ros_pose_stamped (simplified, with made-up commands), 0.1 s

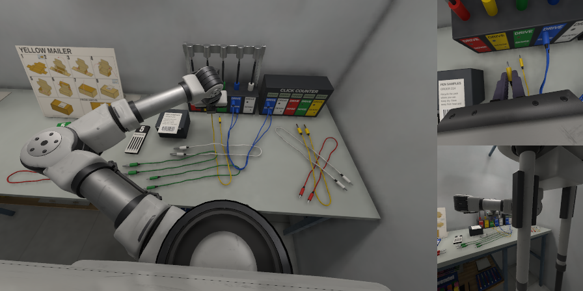R 757 66 118, 50 4 -86, 11 -99 1, 10. Base. Head 4 54. Camera 243 5 575, 59 4 -81, 6 -100 0
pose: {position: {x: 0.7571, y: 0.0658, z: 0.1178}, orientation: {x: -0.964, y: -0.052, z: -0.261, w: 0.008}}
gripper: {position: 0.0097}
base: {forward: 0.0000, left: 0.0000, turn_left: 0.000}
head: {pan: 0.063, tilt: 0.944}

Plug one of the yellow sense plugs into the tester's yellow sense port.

pose: {position: {x: 0.7874, y: 0.0783, z: 0.1168}, orientation: {x: -0.965, y: -0.006, z: -0.261, w: -0.005}}
gripper: {position: 0.0004}
base: {forward: 0.0000, left: 0.0001, turn_left: 0.000}
head: {pan: 0.060, tilt: 0.942}
